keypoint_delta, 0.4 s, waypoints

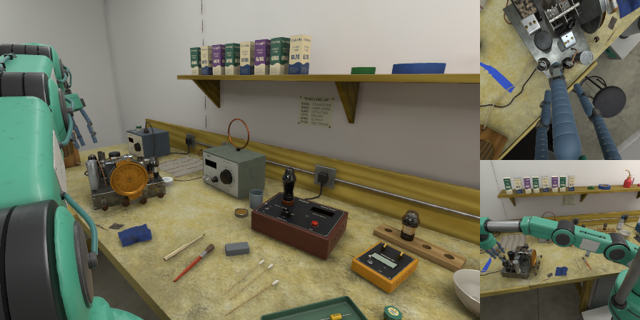R -662 267 1056, 26 97 -2, 68 -20 -70, 67. Camera 505, 0 31 95, 100 0 0

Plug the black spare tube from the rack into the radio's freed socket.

R521453455500501500500500500
